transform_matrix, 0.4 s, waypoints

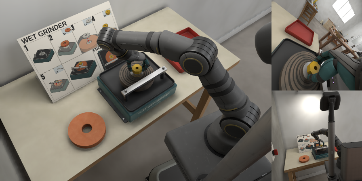R 443 185 150, 1 0 -100, -25 -97 0, 36, tips 12 14 105, 21 63 105, 5 63 106. Base. Camera -126 464 881, 52 -25 -81, -42 -91 2
matrix: 0.967 -0.255 0.005 0.443 -0.255 -0.967 -0.002 0.185 0.006 0.001 -1.000 0.150; gripper: 0.036; thumb: 0.012 0.014 0.105; index: 0.021 0.063 0.105; middle: 0.005 0.063 0.106
base: 0.000 0.000 0.000

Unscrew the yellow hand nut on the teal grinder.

matrix: 1.000 -0.001 -0.001 0.443 -0.001 -1.000 -0.002 0.185 -0.001 0.002 -1.000 0.151; gripper: 0.017; thumb: 0.015 0.042 0.096; index: 0.018 0.047 0.101; middle: 0.005 0.049 0.100
